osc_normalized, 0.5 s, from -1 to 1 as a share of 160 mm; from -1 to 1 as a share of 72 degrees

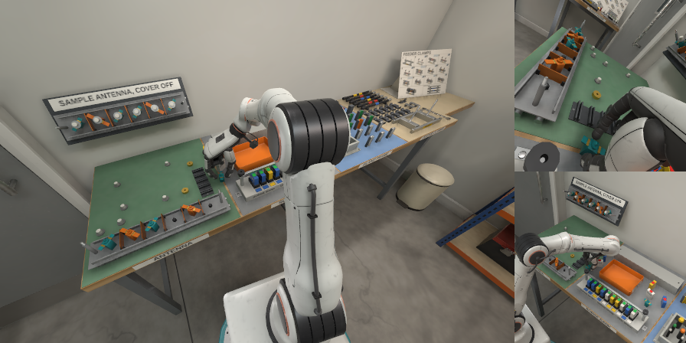R 596 97 38, 0 4 -100, 11 99 4, 12, tips 30 42 177, 30 92 178, 8 57 91, -14 54 84, -30 53 77. Base. Camera 19 131 611, 67 -23 -71, -32 -95 0

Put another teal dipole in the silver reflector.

[0.000, 0.000, 0.000, 0.000, 0.000, 0.000, 0.95, -0.003, 0.018, 0.000, 0.003, -0.026, 0.000, 0.000, 0.000, 0.000, 0.000, 0.000, 0.000, 0.000, 0.000, 0.000, 0.000, 0.000, 0.000]
